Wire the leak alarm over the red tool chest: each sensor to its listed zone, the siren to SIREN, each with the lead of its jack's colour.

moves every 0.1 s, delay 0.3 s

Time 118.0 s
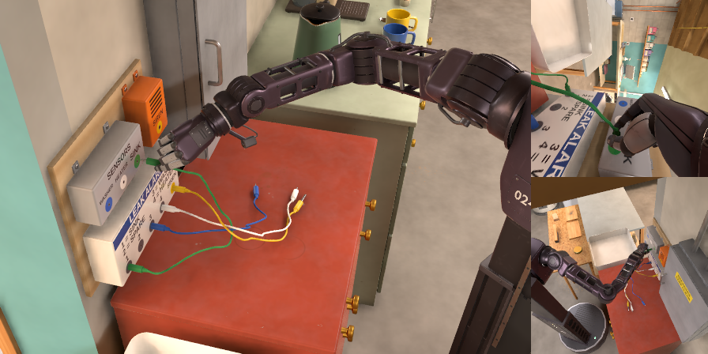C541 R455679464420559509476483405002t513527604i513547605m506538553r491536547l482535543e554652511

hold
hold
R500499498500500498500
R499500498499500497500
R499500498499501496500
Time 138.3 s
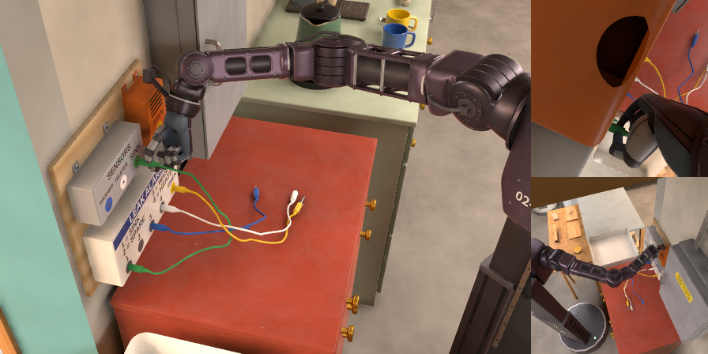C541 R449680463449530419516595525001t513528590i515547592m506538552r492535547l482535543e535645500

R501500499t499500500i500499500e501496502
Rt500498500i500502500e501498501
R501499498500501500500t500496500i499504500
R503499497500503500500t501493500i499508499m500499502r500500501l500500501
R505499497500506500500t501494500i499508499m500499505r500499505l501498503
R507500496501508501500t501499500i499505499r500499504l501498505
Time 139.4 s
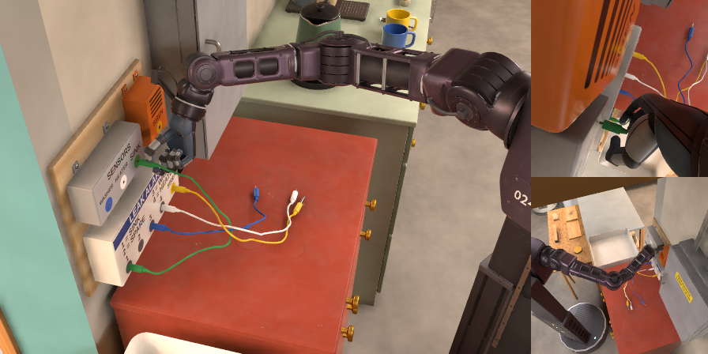C541 R450680463440530426518595524012t514522591i514557591m506537558r492534551l482534547e539646503

R503499498r500500504l500500501
R502499498500501500500r500500504
R501500499
hold
Rr499500500
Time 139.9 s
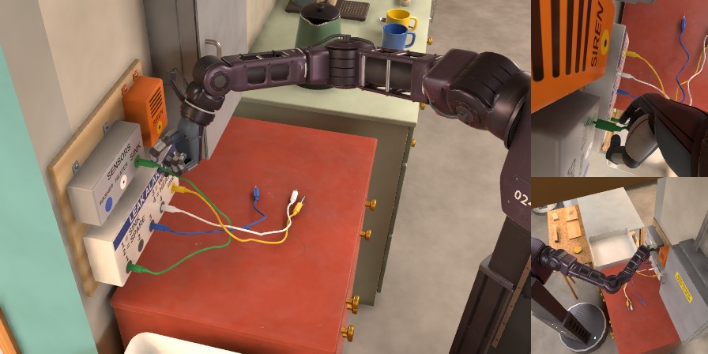C541 R452680462433529432519596522011t514523590i514556591m505537562r492534556l482532549e542649504

hold
Rt500505500i500495500r500500498
hold
Ri501495500
Ri501495500r500500499
Ri501495500
Rt500496500i500495500
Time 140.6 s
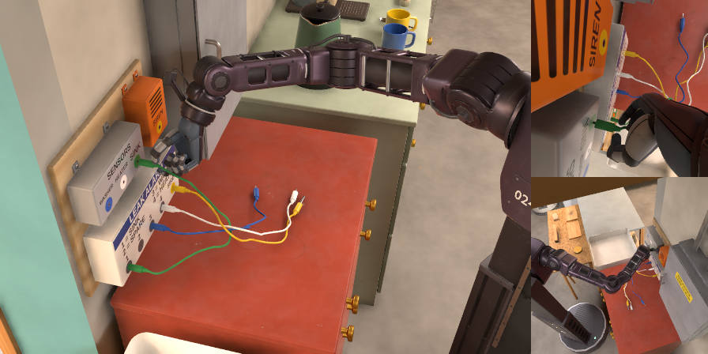C541 R452680462432529433519596522007t514525591i515554592m506537562r491534557l482532550e542649504

Ri500495500
Ri500495500
Ri501495499
Rt501503499i501497498
Rt501509497i501493495m500500498r500500498l500501499
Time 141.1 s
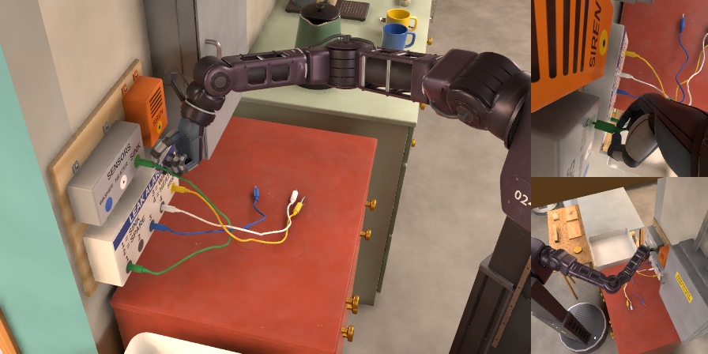C541 R452680462432529433519596522004t514525590i515546592m506537562r492534556l482532550e542649504

Rt502515493i503487491m500500497r500500497l501500498
Rt502518491i504484488l501501498
Rt502518490i504484488m500500497r500500498l501501498
Ri504483487r500500498l501500498
Rt502519489m500500497r500500498l500500498
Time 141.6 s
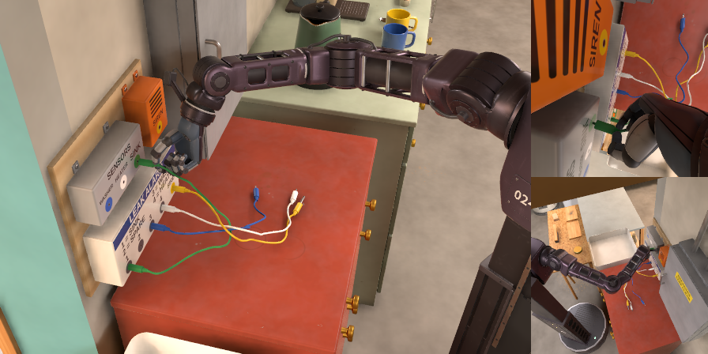C541 R452680462432529433519596522000t515528590i516543591m506537560r492534554l482533549e542649504

Ri504482486r500500498l500500498
Rm500500497r500500498l500500498
hold
Rt503520488i504482485m500500498r500500498l500501498
hold
R499499499m500501498r500501498
R497499500
R495498500
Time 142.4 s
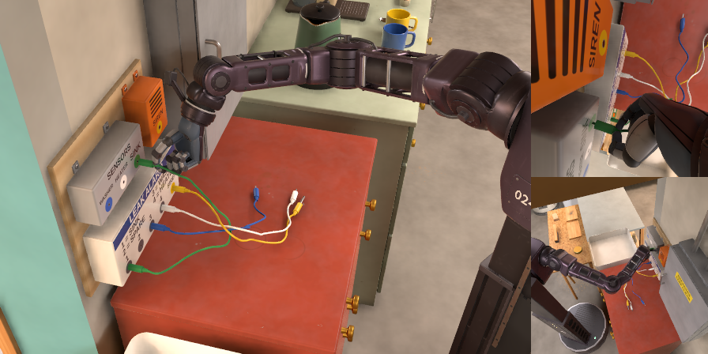C541 R452680462432529433519596522000t514529591i516543592m506537554r492534549l482534544e542649504

R493498500
R491498501
R489498501
R487498501
R486498501
